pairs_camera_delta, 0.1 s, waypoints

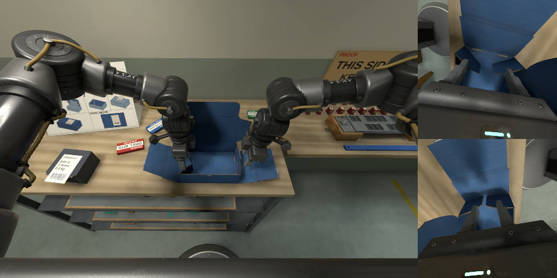R 141 70 644, -14 55 82, -2 83 -56, 40. L -93 69 663, 0 62 79, 1 -79 62, 82. Base. Head 0 52. Camera 646, 0 -62 -79

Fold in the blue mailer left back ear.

R: position x=-5 y=+18 z=+31 rotation rx=+0.1 ry=+0.1 rz=+0.0 | L: position x=+1 y=+4 z=+5 rotation rx=+0.1 ry=+0.3 rz=-0.4 grip=-1 | base forward=+0 left=+0 turn_left=+0.0 | head pan=-0.4 tilt=-0.1
